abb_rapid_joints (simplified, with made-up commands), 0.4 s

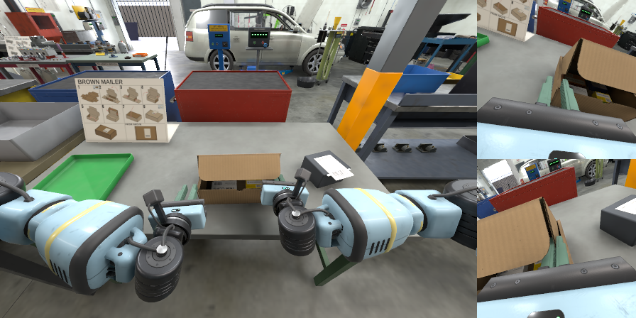R joints 107 35 -103 126 -6 -92 105, 559 -117 108, 97 -1 -25, -2 -100 -7, 2. L joints 112 35 -111 139 -4 -106 110, 492 136 116, 96 4 -27, 6 -100 6, 17. Torso joints 364. Base. Head 0 41. Camera 213 -1 473, 75 0 -66, 0 -100 0
T_ROB_R: MoveAbsJ [107.3,34.7,-103.4,126.1,-5.9,-92.1,104.9], v10, fine, tool0;
T_ROB_R: g_MoveTo 2.2;
T_ROB_L: MoveAbsJ [111.7,35.2,-110.8,139.0,-4.4,-105.6,109.9], v10, fine, tool0;
T_ROB_L: g_MoveTo 17.2;
Set_torso [364.5];
Set_base [0.0,0.0,0.0];
Set_head [-0.1,41.3];

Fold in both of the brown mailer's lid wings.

T_ROB_R: MoveAbsJ [107.3,34.6,-103.3,125.7,-5.0,-91.9,104.6], v10, fine, tool0;
T_ROB_R: g_MoveTo 0.0;
T_ROB_L: MoveAbsJ [127.1,52.9,-109.7,143.2,15.8,-78.5,92.1], v200, fine, tool0;
Set_base [0.0,0.1,0.0];
